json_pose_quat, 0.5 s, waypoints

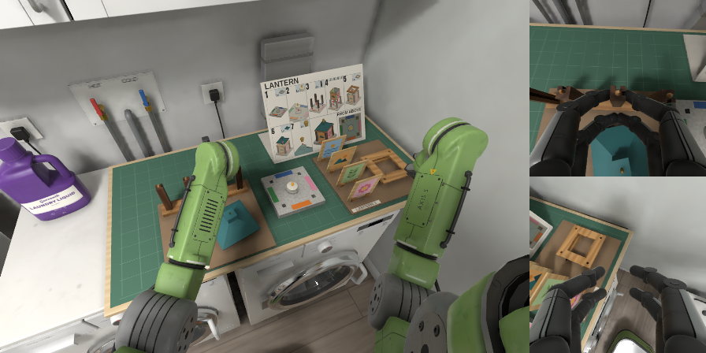R 477 -531 200, 33 -47 -82, -82 -57 0, 34, tips 18 -25 146, 18 25 147, -18 25 147, -18 -25 147. L 636 47 135, 57 12 -81, 20 -98 0, 13, tips 18 14 145, 18 -15 145, -18 -5 142, -18 5 142. Base. Camera 110 -15 713, 65 -11 -75, -17 -98 0
{"right": {"position": [0.477, -0.531, 0.200], "rotation": [0.137, 0.846, -0.441, 0.266], "gripper": 0.034, "thumb": [0.018, -0.025, 0.146], "index": [0.018, 0.025, 0.147], "middle": [-0.018, 0.025, 0.147], "ring": [-0.018, -0.025, 0.147]}, "left": {"position": [0.636, 0.047, 0.135], "rotation": [0.030, -0.947, -0.098, -0.305], "gripper": 0.013, "thumb": [0.018, 0.014, 0.145], "index": [0.018, -0.015, 0.145], "middle": [-0.018, -0.005, 0.142], "ring": [-0.018, 0.005, 0.142]}, "base": [0.000, 0.000, 0.000]}

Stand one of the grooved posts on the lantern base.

{"right": {"index": [0.018, 0.026, 0.146], "middle": [-0.018, 0.026, 0.146]}, "left": {"position": [0.567, -0.130, 0.159], "rotation": [0.026, -0.947, -0.095, -0.304], "gripper": 0.000, "thumb": [0.018, -0.009, 0.134], "index": [0.018, 0.017, 0.128], "middle": [-0.018, 0.016, 0.129], "ring": [-0.018, -0.016, 0.130]}}
